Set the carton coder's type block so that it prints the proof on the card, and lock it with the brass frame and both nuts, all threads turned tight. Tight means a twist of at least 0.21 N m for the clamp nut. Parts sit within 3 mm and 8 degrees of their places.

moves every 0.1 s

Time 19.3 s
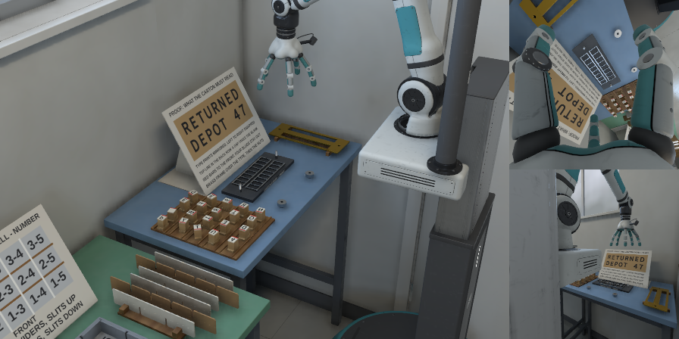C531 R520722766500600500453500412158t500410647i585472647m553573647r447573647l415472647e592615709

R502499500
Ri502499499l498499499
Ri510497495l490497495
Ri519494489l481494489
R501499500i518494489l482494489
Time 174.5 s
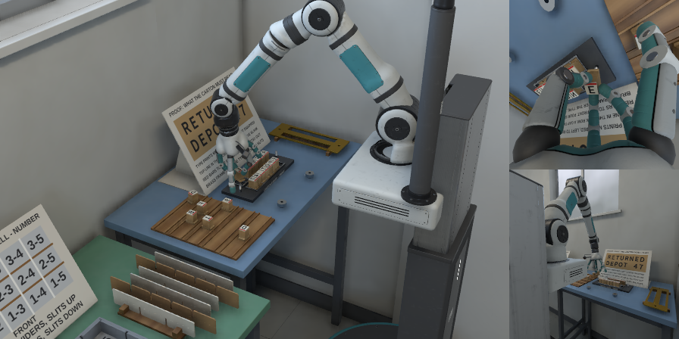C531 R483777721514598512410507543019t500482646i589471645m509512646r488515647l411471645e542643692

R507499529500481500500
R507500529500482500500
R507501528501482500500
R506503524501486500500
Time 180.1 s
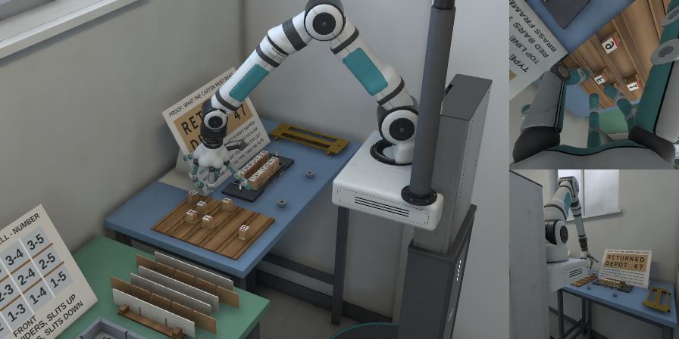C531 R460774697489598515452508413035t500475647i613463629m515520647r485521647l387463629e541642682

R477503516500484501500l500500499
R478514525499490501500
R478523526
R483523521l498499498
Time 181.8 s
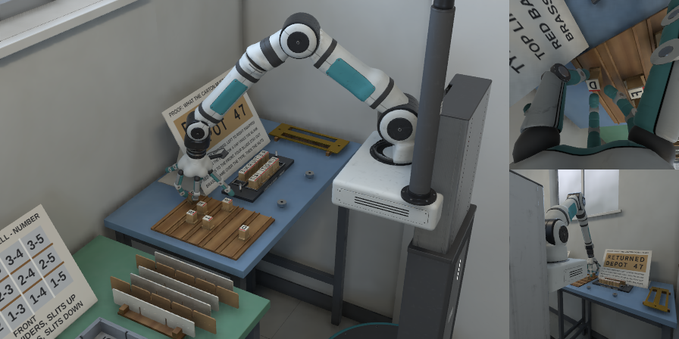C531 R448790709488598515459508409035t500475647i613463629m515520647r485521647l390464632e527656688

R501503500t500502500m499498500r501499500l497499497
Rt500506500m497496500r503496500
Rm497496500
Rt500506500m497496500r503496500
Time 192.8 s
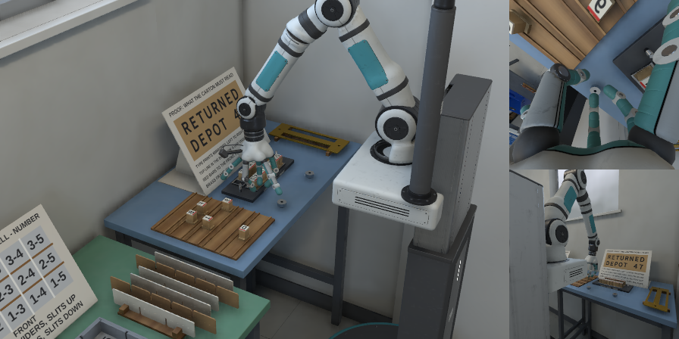C531 R498781704508598484566507575034t500475646i612464629m514520647r485520647l387463629e550637692

R490499458499482500500
R490499458499482500500
R490499458499482500500
R489499458499481500500
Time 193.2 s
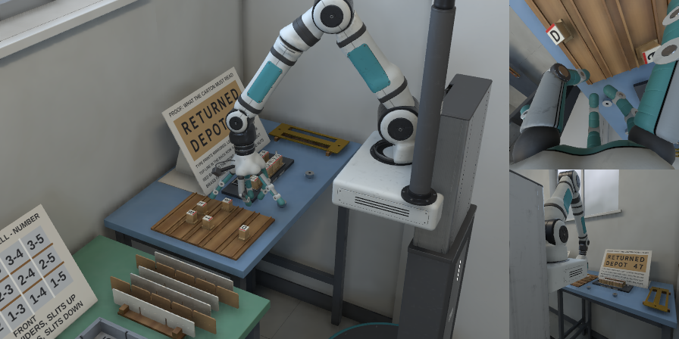C531 R493781683513598488540506592034t500475646i612464629m514520647r485520647l387463629e546638683

R490502459499482500500
R490505460499483500500
R492508466499485500500
R494511475499490500500
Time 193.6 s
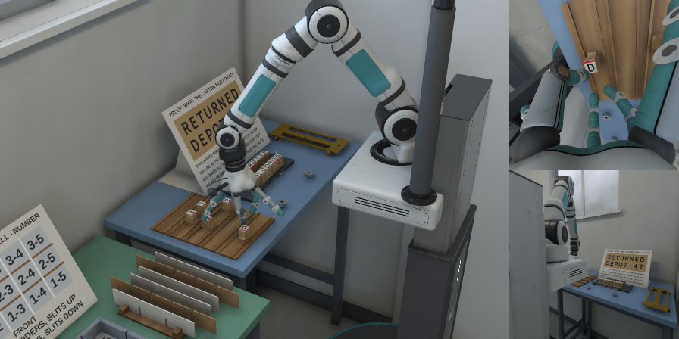C531 R488783666517598491515507599034t500475646i612464629m514520647r485520647l387463629e541642675

R497509485499495501500
hold
hold
hold
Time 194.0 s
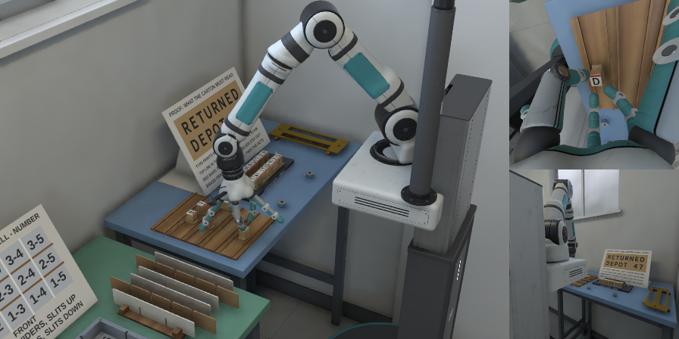C531 R487786662516598491510507599034t500475646i612464629m514520647r485520647l387463629e539643673

R501500500500500500500
hold
hold
R501499501
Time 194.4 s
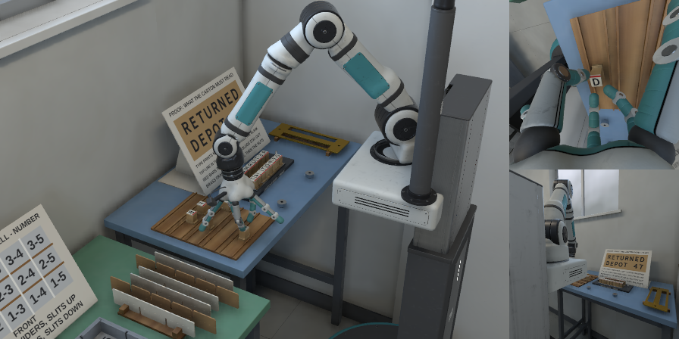C531 R487786662516598491510507599034t500475646i612464629m514520647r485520647l387463629e539643672

R500500501499500500500
R500504501
R501508501
R501509500
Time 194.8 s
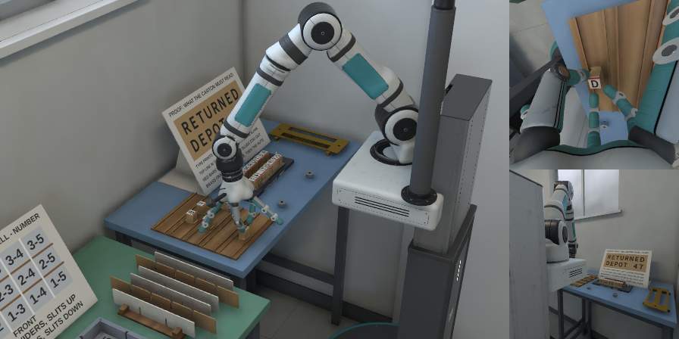C531 R487788662517598490510508599034t500475646i612464629m514520647r485520647l387463629e537645673

R501508500
R501506500
R501503501
hold
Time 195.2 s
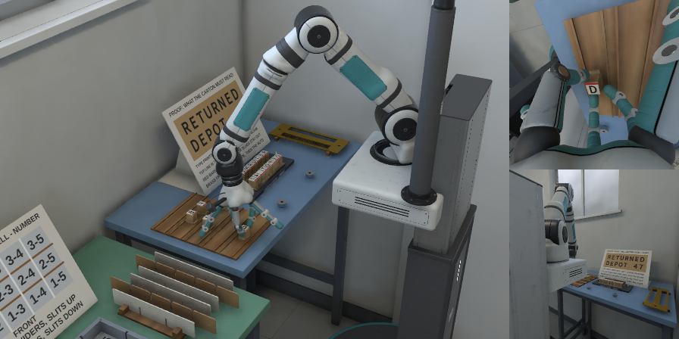C531 R487791662517598490510508599034t500475646i612464629m514520647r485520647l387463629e536646673

hold
R502499500t500501500m499498500r501499500
Rt500505500m497496500r503496500
Rm497496500
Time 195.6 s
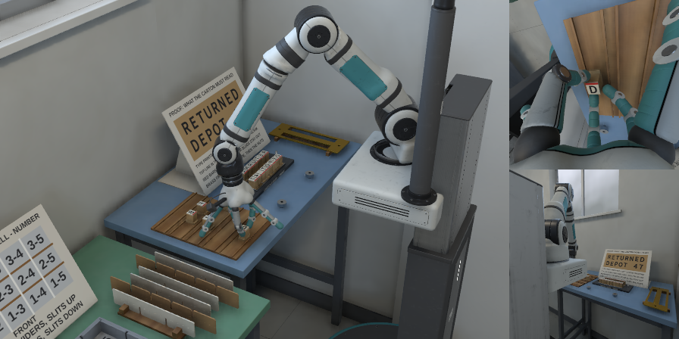C531 R487791662517598490510508599031t500477646i612464629m513519647r486519647l387463629e536646673

Rt500505500m497496500r503496500
Rt500505500m497496500r503496500
Rt500505500m497496500r501499500
Rt500501499m499499499r501498499l501500500
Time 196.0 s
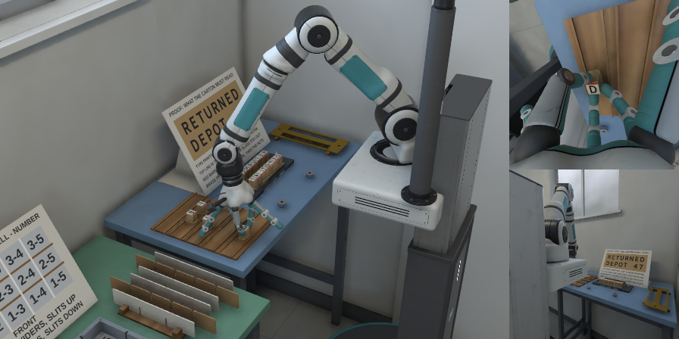C531 R487791662517598490510508599022t500482648i612464629m511515648r488517648l387463629e536646673

Rt500504497i499500502m498497497r503496497l502501502
Rt500507496i496501504m496495496r506493496l505502504
Rt500507496i494502505r505494496l506502505
Ri494502505l507502505
